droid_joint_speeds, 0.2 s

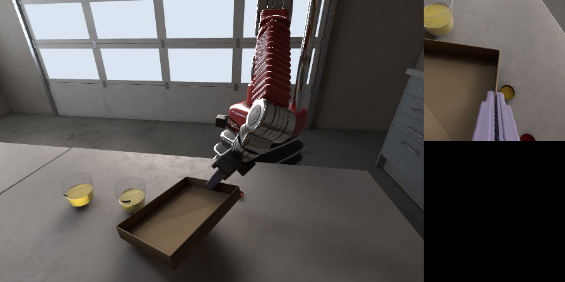R joints -43 54 72 -32 72 -50, 576 333 786, 18 -52 -84, -95 -31 -1, 2. Camera 865 745 1180, -51 -73 -45, -81 58 -1

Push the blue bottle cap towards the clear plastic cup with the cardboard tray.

[-0.10, -0.07, 0.13, -0.16, -0.03, -0.01, 1.00]
